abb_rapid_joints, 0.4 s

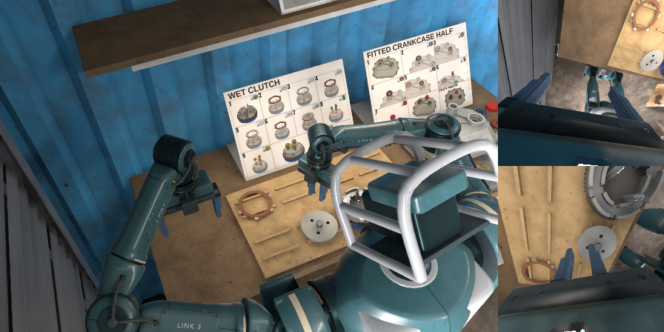R joints 92 25 -92 95 -84 89 -44, 448 -64 109, -6 2 -100, -91 -41 5, 28. L joints 136 68 -98 110 -60 115 -131, 336 319 338, 0 -1 -100, 0 -100 1, 110. Torso joints 386. Base. Camera -271 389 1126, 65 -23 -73, -39 -92 -6
T_ROB_R: MoveAbsJ [92.1,25.3,-91.6,95.2,-84.5,89.1,-44.0], vmax, fine, tool0;
T_ROB_R: g_MoveTo 27.6;
T_ROB_L: MoveAbsJ [135.7,67.8,-97.6,110.5,-59.8,115.3,-131.4], vmax, fine, tool0;
T_ROB_L: g_MoveTo 110.0;
Set_torso [386.2];
Set_base [0.0,0.0,0.0];

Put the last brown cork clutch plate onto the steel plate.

T_ROB_R: MoveAbsJ [89.1,6.8,-92.8,68.8,-88.9,87.4,-86.0], vmax, fine, tool0;
